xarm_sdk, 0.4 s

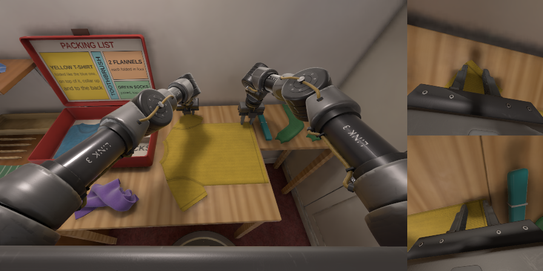R 691 -219 17, 4 0 -100, 4 -100 0, 35. L 758 81 18, 38 1 -93, 4 -100 0, 35. Base. Head 0 52. Camera 126 0 626, 62 0 -79, 0 -100 0
right.set_servo_cartesian([691.4, -219.3, 17.1, 179.9, -2.2, 2.1])
right.set_gripper_position(273)
left.set_servo_cartesian([758.0, 81.4, 18.5, -180.0, -22.1, 2.2])
left.set_gripper_position(267)
base.move(0.0, 0.0, 0.0)
head.move(0.1, 51.9)

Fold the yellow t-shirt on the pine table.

right.set_servo_cartesian([691.4, -218.5, 14.7, 179.9, -2.3, 2.1])
left.set_servo_cartesian([757.9, 81.4, 17.1, -179.9, -22.1, 2.1])
base.move(0.2, 0.0, 0.0)
